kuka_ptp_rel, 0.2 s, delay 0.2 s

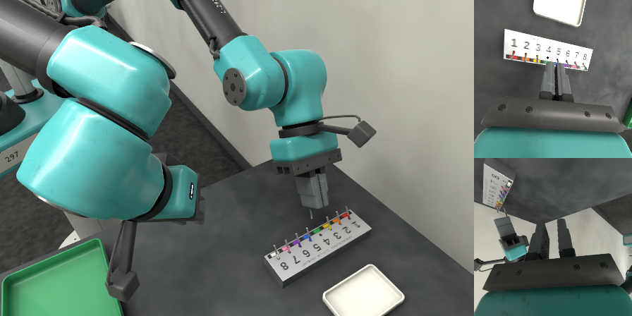R joints -4 53 65 14 62 62, 757 -153 133, -1 53 -85, -90 -37 -22, 17. L joints -16 68 54 -7 32 -7, 879 -4 85, 43 -36 -83, -43 -89 16, 2. Camera 995 -351 467, -46 62 -64, 83 56 -6

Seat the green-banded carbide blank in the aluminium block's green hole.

L: PTP_REL {A1 -0.19, A2 0.84, A3 -0.58, A4 -2.82, A5 0.07, A6 1.72}
L: GRIP(0.0)
